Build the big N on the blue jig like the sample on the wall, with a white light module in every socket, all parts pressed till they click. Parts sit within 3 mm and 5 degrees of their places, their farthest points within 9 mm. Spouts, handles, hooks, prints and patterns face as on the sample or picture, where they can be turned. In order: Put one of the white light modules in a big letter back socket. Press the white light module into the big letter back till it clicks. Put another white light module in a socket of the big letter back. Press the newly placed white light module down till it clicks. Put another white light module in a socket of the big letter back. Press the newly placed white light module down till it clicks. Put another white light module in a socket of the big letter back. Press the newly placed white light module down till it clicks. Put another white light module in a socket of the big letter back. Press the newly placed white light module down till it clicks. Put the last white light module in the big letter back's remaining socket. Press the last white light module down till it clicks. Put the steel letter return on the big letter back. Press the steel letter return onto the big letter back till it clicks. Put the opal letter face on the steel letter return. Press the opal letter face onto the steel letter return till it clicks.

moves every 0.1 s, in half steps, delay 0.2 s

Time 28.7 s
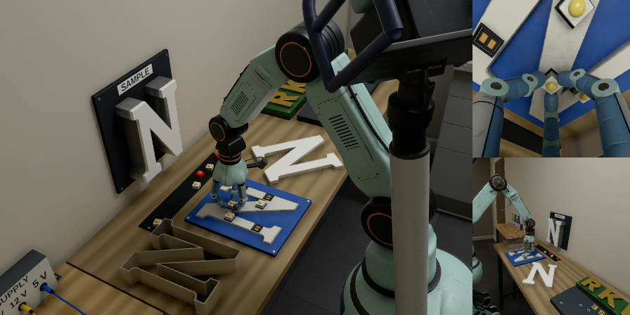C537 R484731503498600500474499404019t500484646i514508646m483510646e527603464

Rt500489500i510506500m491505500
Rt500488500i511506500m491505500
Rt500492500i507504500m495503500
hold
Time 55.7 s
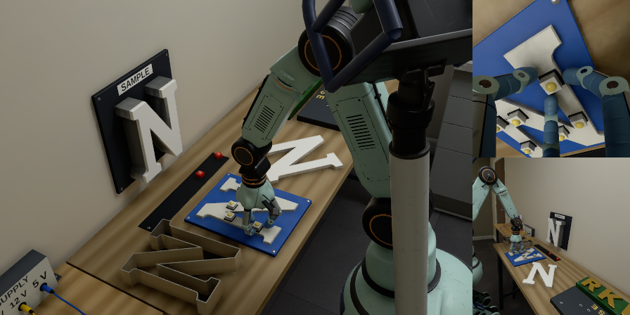C537 R500731481503600502400503501038t500472647i522513646m476514647e536595452

R500498500
R500488500
R498476501498500499500
R483476501497500503500
R468480501496500505500
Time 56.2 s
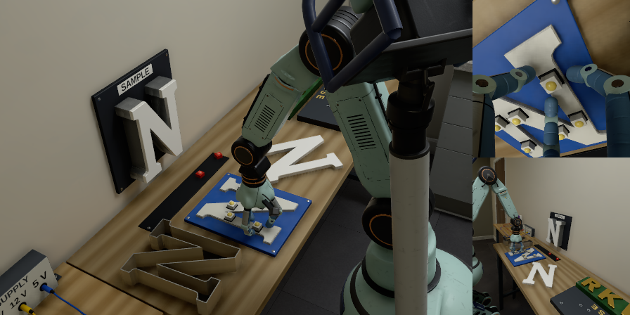C537 R500730481503600502400503501042t500471647i525514646m475515647e537594452

R468490501497500503500
R475500501498500501500
R488512498
R498522499
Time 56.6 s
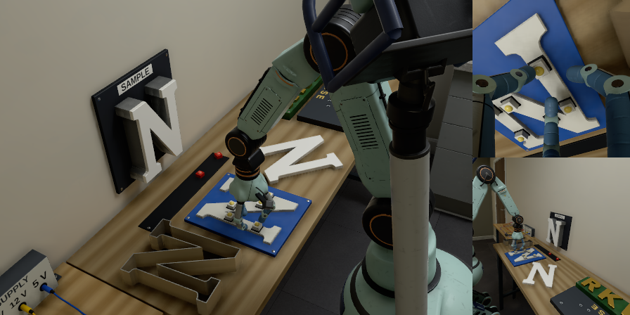C537 R495726481500600500400500501042t500471647i525514646m475515647e538594451

R504530499
R504534501
R500532500
R496526501
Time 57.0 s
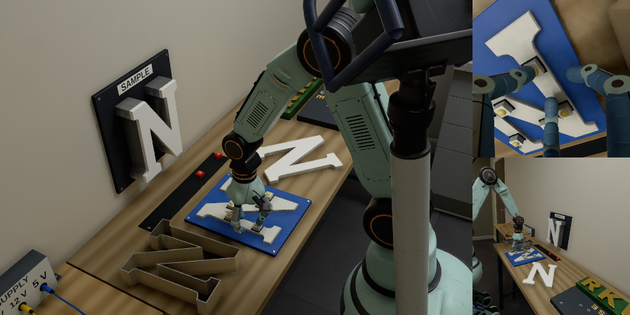C537 R494728481501600500400501501042t500471646i525514646m475515647e535595453

R489500501t500496504
R487478502t500495505
R494478500
R500488500
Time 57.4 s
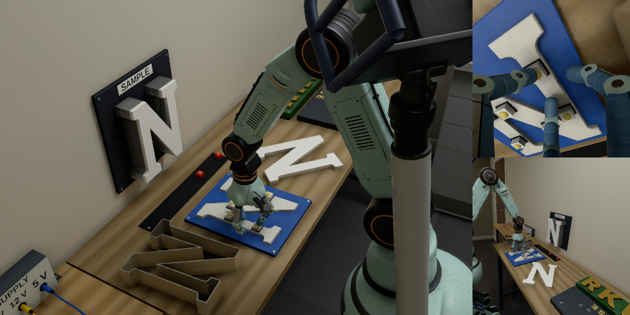C537 R494728481502600500400502501041t500472645i525514646m475515647e535596453

Rt500501499
hold
R499498498t500497499i505503500m496502500
R493484489500496500500t500484499i515509500m485508500
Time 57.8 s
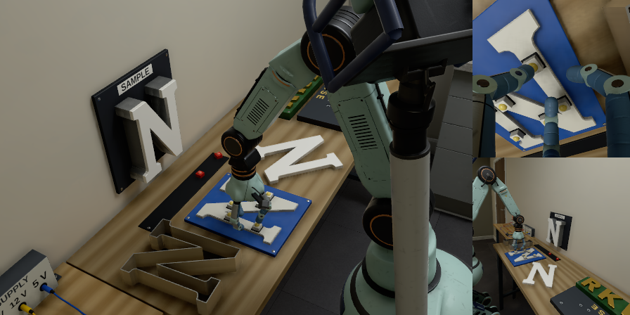C537 R493726481500600500400500501043t500469648i525514646m475515647e537594451

R484466476500492500500t500473499i524514500m475514500
R474452461500482500500t500465500i531518500m469518500
R469450451500474500500t500462500i534520500m466520500
R470466453499466502500t500475500m476514499
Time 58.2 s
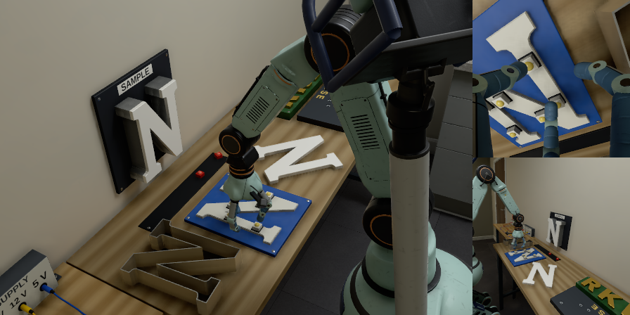C537 R492722478500600500400500498070t500456647i537521647m463521647e539593449

R477488460499462502500
R477498464500462500500t500496499
R477500466500462500500
R477500466498462499500t500499500
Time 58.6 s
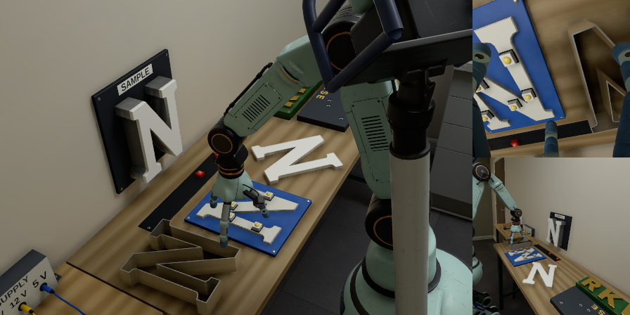C537 R486715469500600500403500474142t500420647i570541647m431540647e543591445

R479500466498462499500
R481500467500462500500
R479500466499462502500
R479500466499462502500
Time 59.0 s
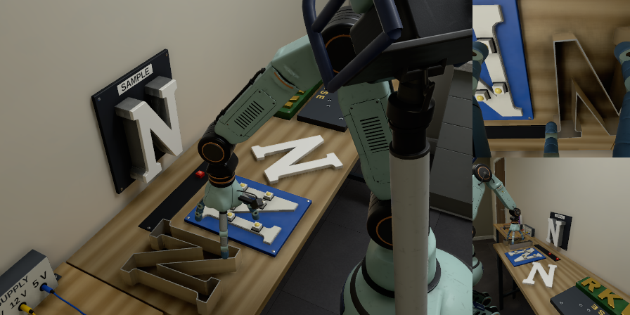C537 R481715461500600500415500448142t500418647i571541647m430541647e540592444

R477504464500462500500
R475512459500462500500
R472522456499464502500
R475528459499472502500
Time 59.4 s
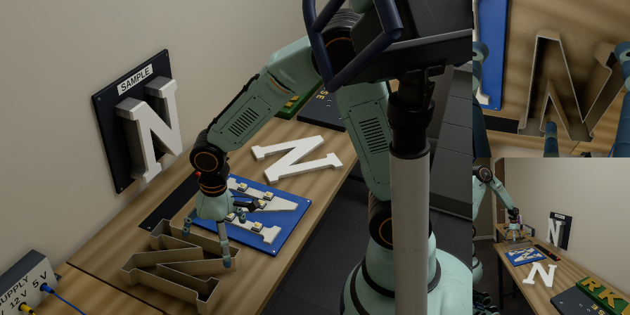C537 R476715454500600500433500426142t500418647i571541647m430541647e538593442

R481528467500482500500
R489518482500490500500
R495506494
hold
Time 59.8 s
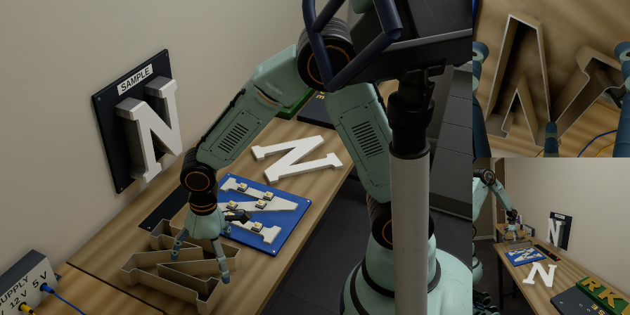C537 R471720446500600500450500413142t500418647i571541647m430541647e531595441

hold
R485500502
R468500503500498500500
R449500503500494500500
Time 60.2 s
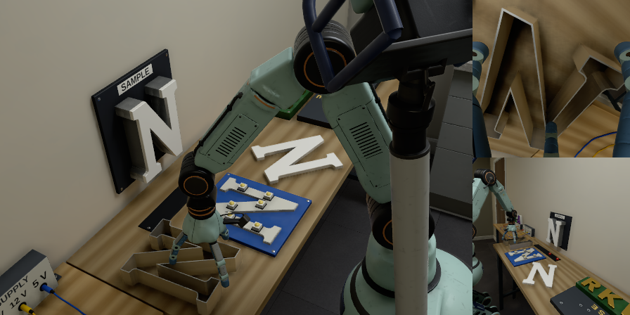C537 R470721445500600500452500412142t500418647i571541647m430541647e530596441

R438500504498494499500
R444498504498494499500
R460498502
R479500502
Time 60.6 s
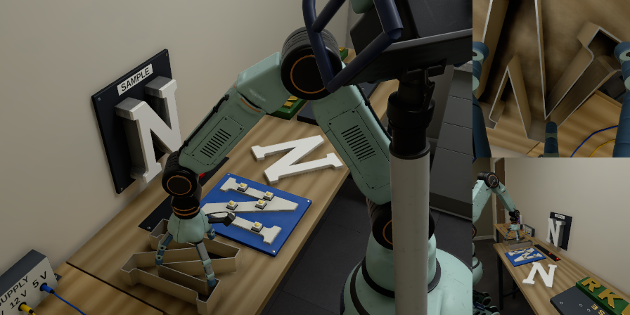C537 R462721445500600500454500411142t500418647i571541647m430541647e523599441

hold
hold
hold
R500510500502498501500
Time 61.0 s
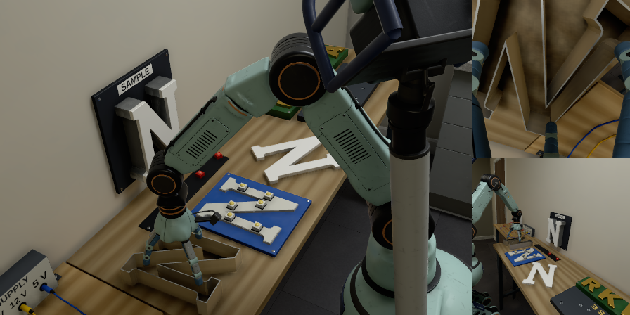C537 R455721446500600499456500410142t500418647i571541647m430541647e520602442

R500520500504498499500
R500528500
R500530500
R502528501
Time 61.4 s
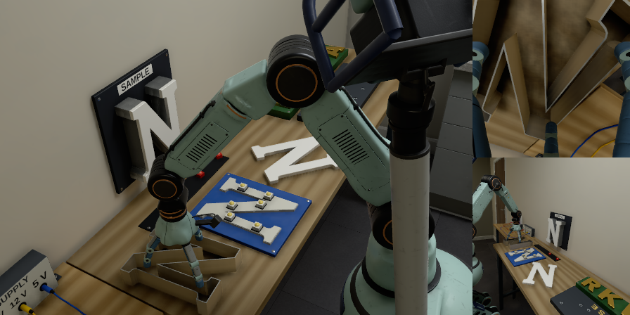C537 R455724446500600501457501410142t500418647i571541647m430541647e519602442

R500520500
hold
hold
hold
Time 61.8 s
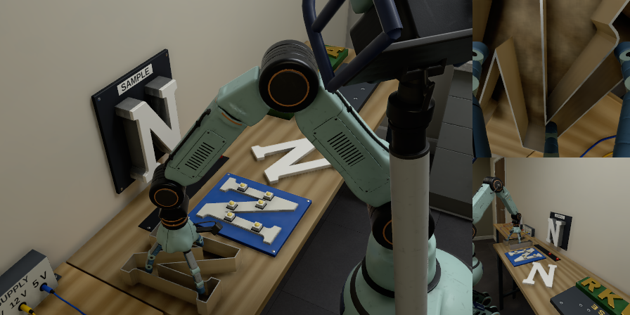C537 R455729446501600501457501410142t500418647i571541647m430541647e515605442

Rt500502500i495497501m506497501
Rt500504500i494496501m507496501
Rt500504500i494496501
Rt500506500i494496500m507496500
Rt500507501i493496500m507496500
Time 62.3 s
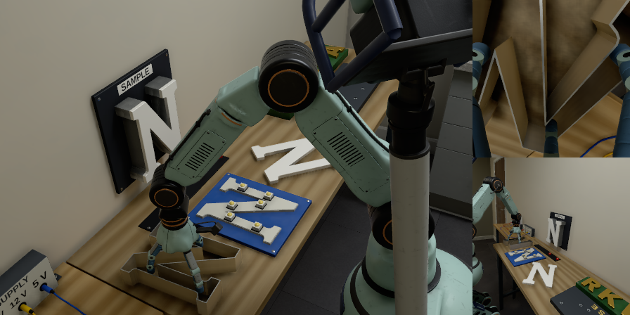C537 R455729446500600501457501410137t500421647i566538648m435537648e515605442

Rt500508501i493496500m507496500
Rt500508500i493496499m507496499
Rt500508500i493496499m507496499
Rt500509500i493496499m507495499
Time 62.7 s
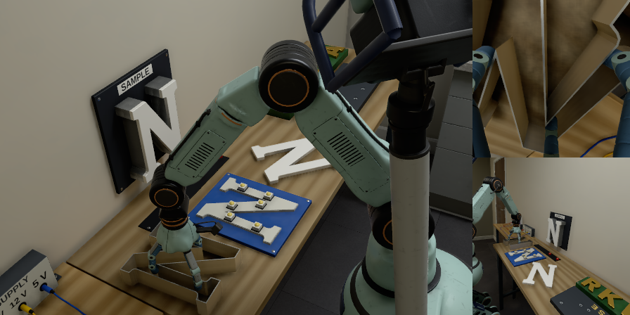C537 R455729446500600501457501410120t500428648i558533648m443533648e515605442

Rt500512500i491494499m508493499
R500500500t500516501i489491499m510491499
Rt500521501i488488499m511488499
R500496500t500527501i486485499m513485499
R502480501t500532501i484482499m515482499
R505460504
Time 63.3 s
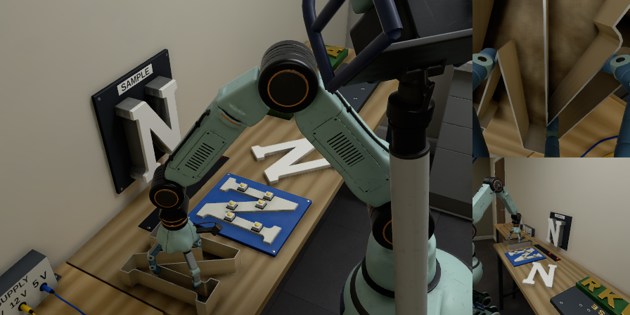C537 R455729446501600501457501410112t500431646i552533646m448532646e515605442

R512438514
R522424530t500517500i497492502m504494502
R539442551500502500500t500520499i496488502m505490502
R554472569500504500500i494484502m507486502
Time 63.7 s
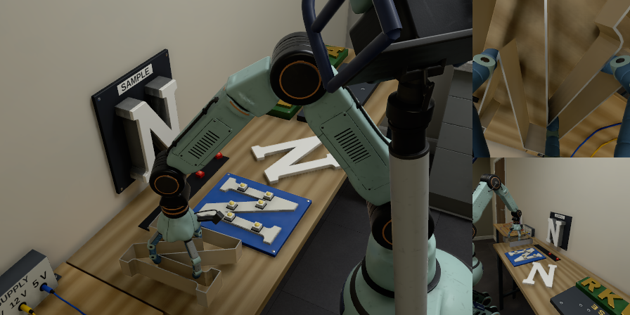C537 R457719448500600501457501410111t500432647i552533646m448533646e520601442

R562490577t500519500i491478501m509480501
R566496580501504498500i489475499m511476499
R565498582t500521500i488474498m510474498
R563498582502504501500
